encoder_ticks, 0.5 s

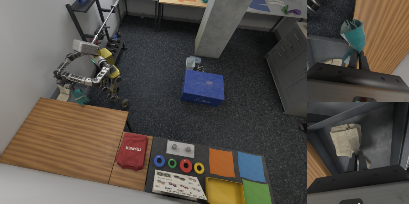R joints 62 37 -67 70 -110 70 -100, 585 -224 822, 25 19 -95, -75 -58 -31, 7. L joints 111 40 -89 90 -88 104 -3, 499 219 1110, 19 15 -97, 77 60 24, 8. Torso joints 399. Base. Camera 424 1405 2361, -34 -34 -87, -74 68 2
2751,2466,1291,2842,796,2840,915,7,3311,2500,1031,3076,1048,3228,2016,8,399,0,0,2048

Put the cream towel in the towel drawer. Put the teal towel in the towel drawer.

2725,2482,1269,2844,792,2854,913,5,3311,2499,1031,3075,1049,3228,2012,5,399,0,0,2048
